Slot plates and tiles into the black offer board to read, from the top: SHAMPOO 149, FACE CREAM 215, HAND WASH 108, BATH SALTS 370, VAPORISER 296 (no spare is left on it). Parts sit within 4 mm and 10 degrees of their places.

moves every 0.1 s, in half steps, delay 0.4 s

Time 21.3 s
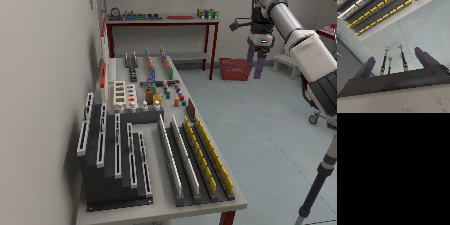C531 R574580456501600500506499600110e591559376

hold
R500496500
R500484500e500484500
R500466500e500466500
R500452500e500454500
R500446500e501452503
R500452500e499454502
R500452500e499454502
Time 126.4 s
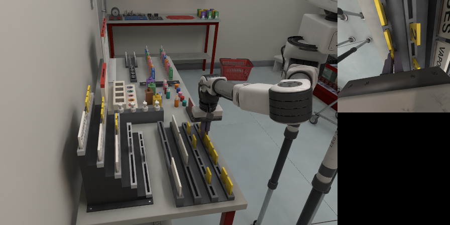C531 R540653464500600501402500482005e573570384

R394432490
R380442489
R373450491
R370456493
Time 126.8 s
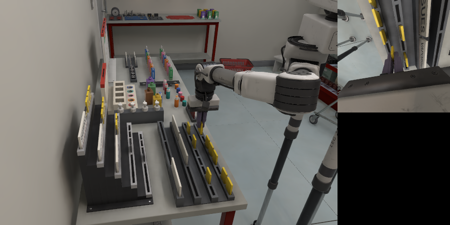C531 R530639463500600501402500482005e573563385

R368460494
R366466493
R366472493
R366476493
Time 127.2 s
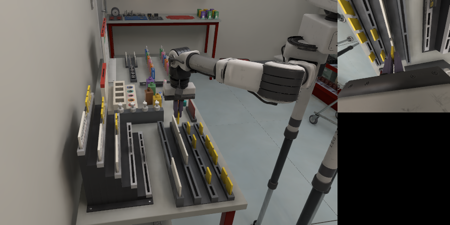C531 R505628461501600502402501482005e563561392

R368482494
R380490496
R398500497
R423512497
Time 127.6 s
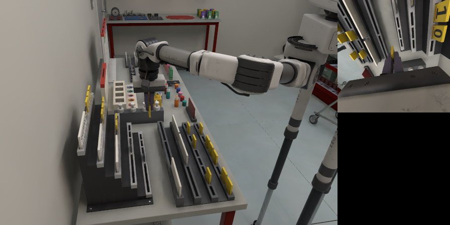C531 R478621460501600503402501483005e550562405

R449522496
R473524498
R490522499
R498516499500500500500
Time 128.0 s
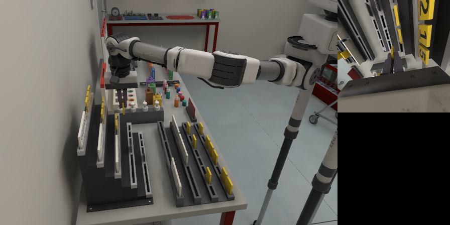C531 R457620460501600503402501483005e538565420

R502510501
hold
R500502500
hold
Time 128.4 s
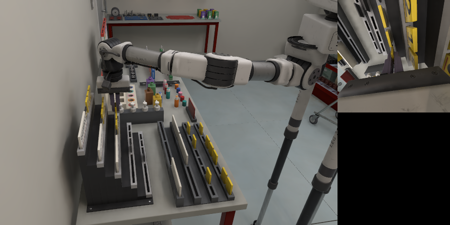C531 R454624460500600503402501483005e536568423

hold
R502502501
R502506501
R502510501
R500514500
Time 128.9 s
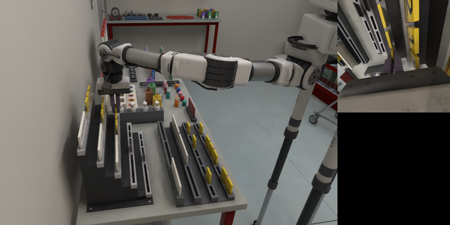C531 R454625460500600503402501483005e536568423

R500516500
R500518500
R500512500
hold
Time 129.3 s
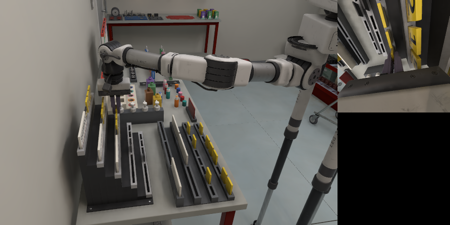C531 R454627460500600503402501483005e536569422

hold
R500502500500500500519
hold
hold
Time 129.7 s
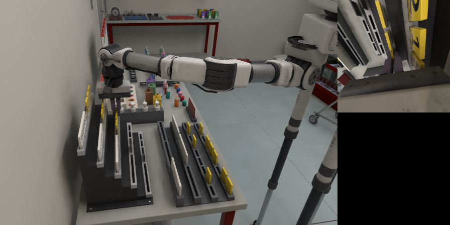C531 R454629460500600503402501483005e536570422

hold
hold
R500500500
R500486500
R500464500
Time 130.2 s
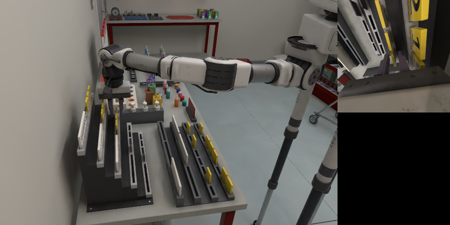C531 R454629460500600503402501483024e536570422

R507444492
R519444479
R542462454
R567494429
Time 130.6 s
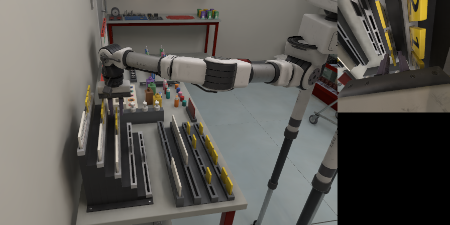C531 R454626460500600503402501483024e536568422

R583516411
R588526406
R588526408
R590528407
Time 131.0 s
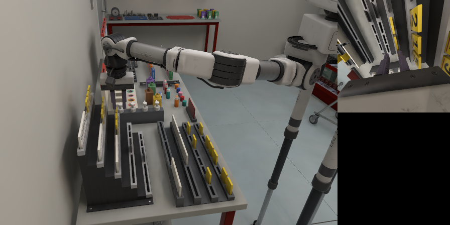C531 R462618451500600502402500483024e544563412

R588530406
R588532408498498499500
R587534410
R587534410e598518449
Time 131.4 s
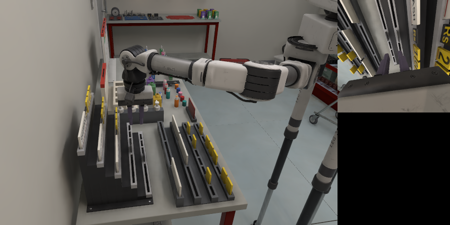C531 R480624432499600502402500483024e561564393

R580536414
R569538427
R553538445
R536536465
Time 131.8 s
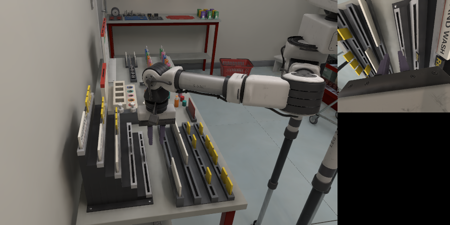C531 R497631413499600501402499482024e581566380

R519532479
R507524490
R501514498
hold
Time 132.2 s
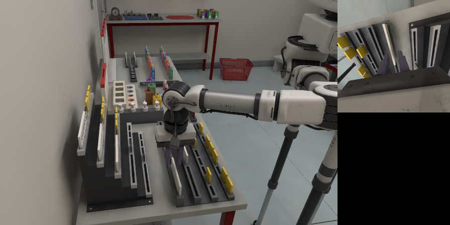C531 R509638401499600501402500482024e595570375

hold
hold
R500518500500502500500
R500536500
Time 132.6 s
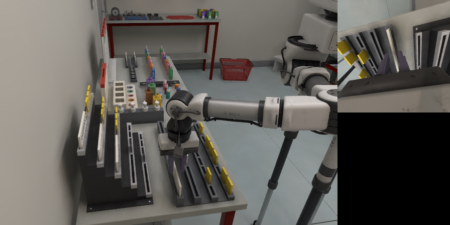C531 R510642400500600501402500482024e596571375

R500538500
R500526500
R500512500
hold
hold
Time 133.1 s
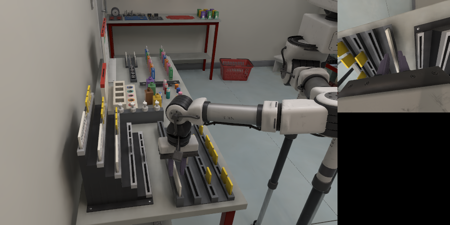C531 R510647400500600501402500482024e595574374

R500500500501500498476
hold
hold
hold
hold
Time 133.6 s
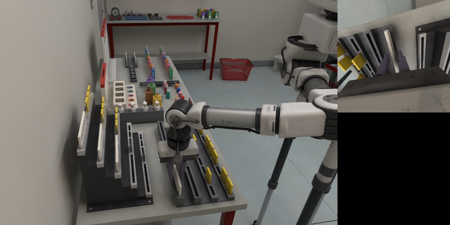C531 R509649400500600501402500482024e595575374

hold
hold
hold
R500476500
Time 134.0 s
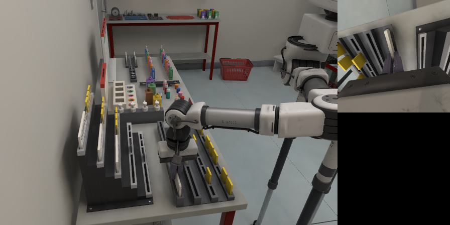C531 R509649400500600501402501482005e594575375

R494454500
R467436504
R436436511
R401440515
R381448517
R383464518
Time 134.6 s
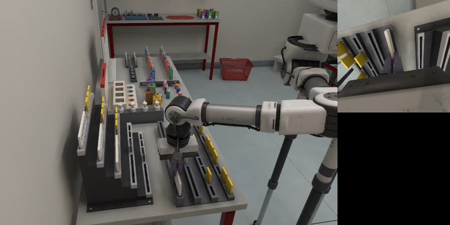C531 R509643400500600502402500482005e593571375

R398484516
R427510511
R454526506
R479530502
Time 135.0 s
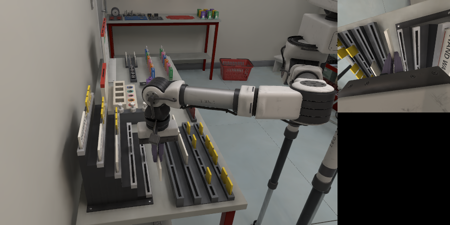C531 R488631403501600502402501483005e573568384

R492524499
R501518498
R503512499
R500506500
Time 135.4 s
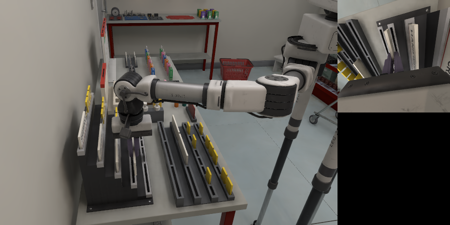C531 R475633406501600502402501483005e563571390

R500504500
hold
hold
hold
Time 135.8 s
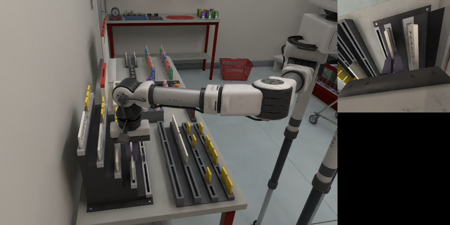C531 R475636406500600502402501483005e563572390

R500504500499500502500
R500508500
R500512500
R500514500
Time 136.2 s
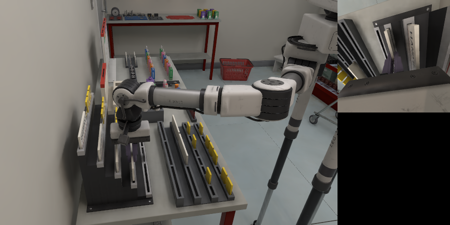C531 R475636406500600502402501482005e563573390

R500516500
R500518500
R500512500
hold
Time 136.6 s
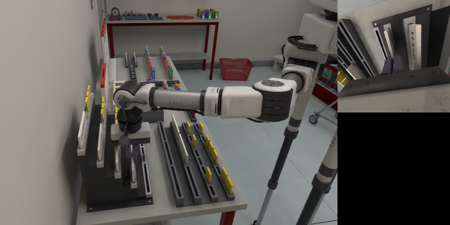C531 R475639406499600502402500482005e563574389

hold
hold
R500502500500500500519
hold
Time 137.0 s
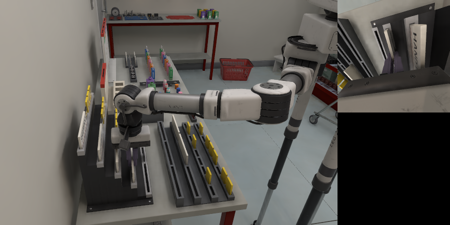C531 R475641406499600502402500482005e563575389

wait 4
R500496500
R500474500
R501450503
R512440516
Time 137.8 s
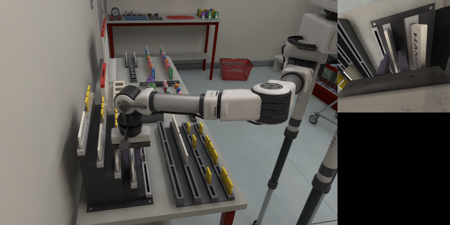C531 R475641406499600502402500482024e563575389

R525446535
R547472565
R565496592
R576510604
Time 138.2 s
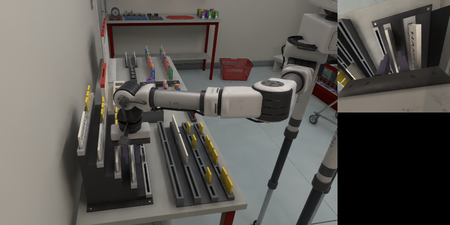C531 R475635406499600502402500482024e564571389

R578512606
R577514608
R577518608
R577518608
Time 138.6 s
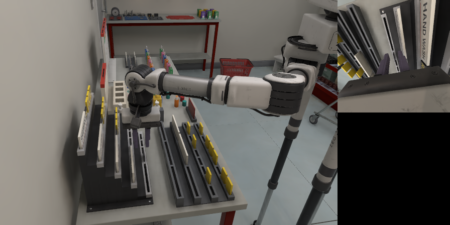C531 R485630420499600501402500483024e570566386

R578520606
R578522606
R574526603
R565528592
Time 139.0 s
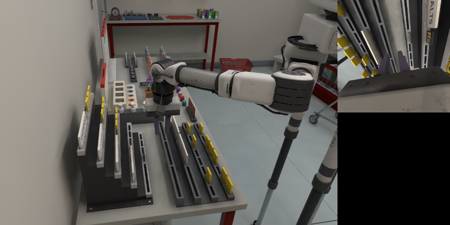C531 R501633442499600501402500482024e571565386

R554528576
R539530554
R526530536
R514526517
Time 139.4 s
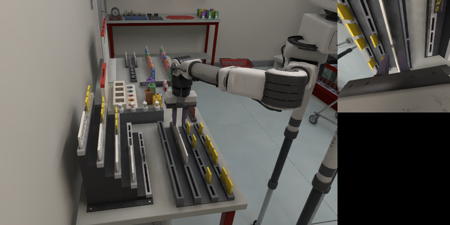C531 R517638463500600500402500482024e565564390

R505518506
hold
hold
R500500500
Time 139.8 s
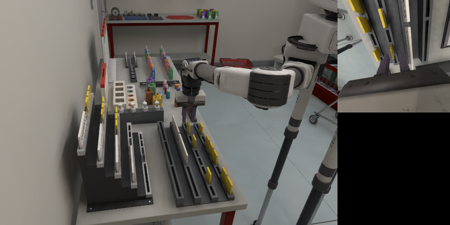C531 R524644473500600500402500482024e560566393

hold
R500504500
R498520499
R498536499e493526502
R500536500
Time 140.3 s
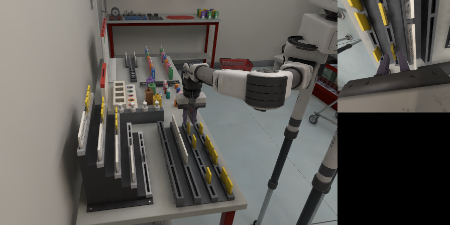C531 R524646473500600500402500482024e560567393

R500524500
R500512500
R500504500
hold
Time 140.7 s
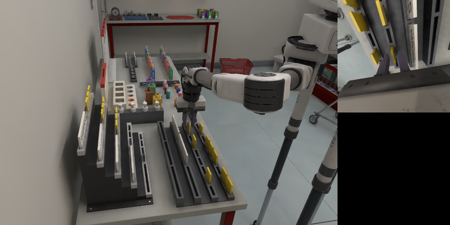C531 R524651473500600500402500482024e559571393

R500500500500500500476
hold
hold
hold
hold
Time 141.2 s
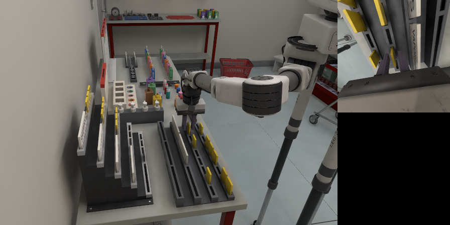C531 R524653473500600500402500482024e559572393

hold
hold
hold
R500478500
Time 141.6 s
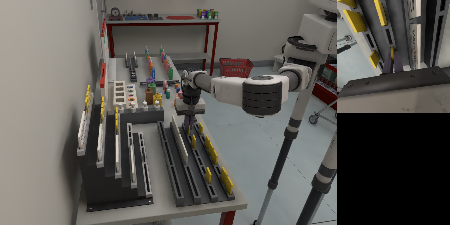C531 R524653473500600500402500482005e559572393

R497456497
R486432491
R472422483
R445422468
R421432452
R404450440
